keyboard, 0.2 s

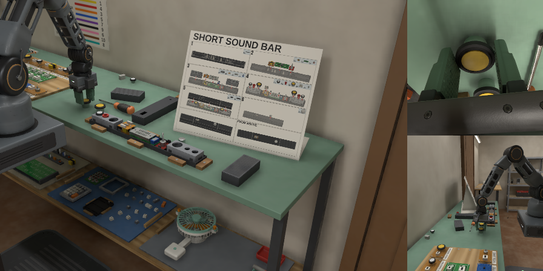R -448 660 1544, 0 100 -1, 59 1 81, 42. Base. Camera 695, 2 46 89, 100 -4 0

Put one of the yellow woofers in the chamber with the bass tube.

> x10
